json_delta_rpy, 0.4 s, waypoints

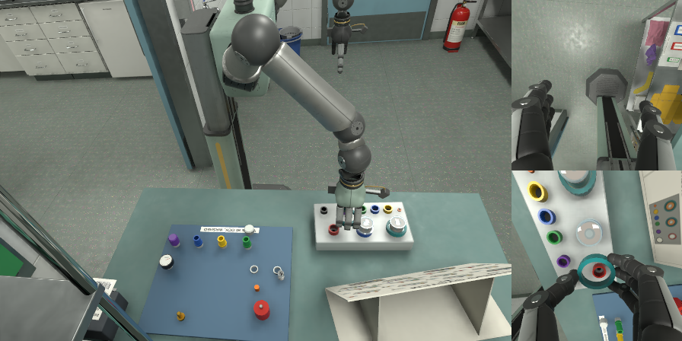R 391 -546 130, 0 0 -100, -4 -100 0, 49, tips 0 -34 144, 23 24 147, 0 33 146, -23 22 146. L 381 155 236, 0 0 -100, 0 -100 0, 126, tips 0 76 145, 23 -74 147, 0 -74 147, -23 -74 147. Base. Camera 313 -1157 945, -19 68 -71, 98 14 -12

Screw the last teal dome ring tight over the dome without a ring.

{"right": {"position": {"x": 53.3, "y": 4.3, "z": -0.7}, "rotation": {"roll": 0.1, "pitch": -0.6, "yaw": 26.4}, "grip": 0.27, "thumb": {"thumb_x": 0.0, "thumb_y": 21.5, "thumb_z": -5.9}, "index": {"index_x": 0.0, "index_y": -13.2, "index_z": -3.8}, "middle": {"middle_x": 0.0, "middle_y": -11.8, "middle_z": -2.0}, "ring": {"ring_x": 0.0, "ring_y": -12.6, "ring_z": -3.8}}, "left": {"position": {"x": -0.1, "y": -0.2, "z": 0.1}, "rotation": {"roll": -0.1, "pitch": 0.0, "yaw": 0.0}}}
